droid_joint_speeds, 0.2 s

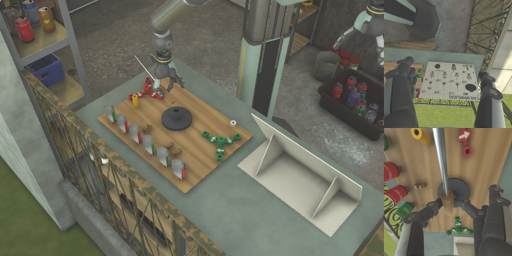R joints 112 51 118 116 47 -10 -6, 103 -605 146, 8 -5 -100, -41 91 -8, 16, tips 0 -18 144, 23 85 142, 0 16 146, -23 79 144. L joints 128 2 -110 93 -69 37 23, 482 -48 448, 0 0 -100, 93 37 0, 126, tips 0 76 145, 23 -74 147, 0 -74 147, -23 -74 147. Torso joints 887. Camera 1229 -950 1232, -62 25 -75, 38 92 0

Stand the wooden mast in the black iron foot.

[-0.10, -0.68, 0.24, 0.26, -0.72, -0.01, 0.78, 0.99, 0.000, 0.000, 0.000, 0.000, 0.000, 0.000, 0.000, 0.000, 0.000, 0.000, 0.000, 0.000, 0.00, 0.00, 0.00, 0.00, 0.00, 0.00, 0.00, 0.00, 0.000, 0.000, 0.000, 0.000, 0.000, 0.000, 0.000, 0.000, 0.000, 0.000, 0.000, 0.000, 0.000]
